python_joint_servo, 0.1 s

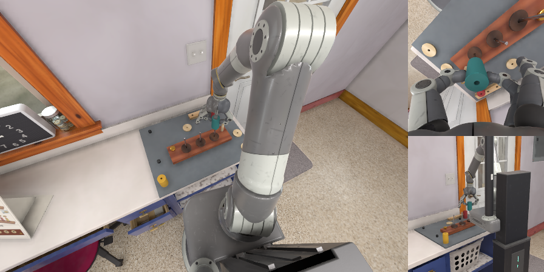R joints 23 24 16 116 -19 48 -77, 535 -66 985, 1 3 -100, 49 87 4, 37, tips 0 -30 157, 30 95 176, 0 30 159, -30 95 176. Torso joints 804. Base. Head -15 56. Camera 9 138 1661, 55 -14 -82, -25 -97 0
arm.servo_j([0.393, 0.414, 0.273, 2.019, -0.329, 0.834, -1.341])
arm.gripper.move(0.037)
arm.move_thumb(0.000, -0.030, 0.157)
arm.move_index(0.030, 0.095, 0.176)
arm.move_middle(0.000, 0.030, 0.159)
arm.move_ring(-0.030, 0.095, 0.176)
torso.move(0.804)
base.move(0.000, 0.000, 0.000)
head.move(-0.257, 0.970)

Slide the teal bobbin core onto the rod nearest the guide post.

arm.servo_j([0.391, 0.424, 0.270, 2.020, -0.329, 0.821, -1.335])
arm.gripper.move(0.022)
arm.move_thumb(0.000, -0.022, 0.154)
arm.move_middle(0.000, 0.016, 0.155)
arm.move_ring(-0.030, 0.094, 0.176)
head.move(-0.255, 0.970)
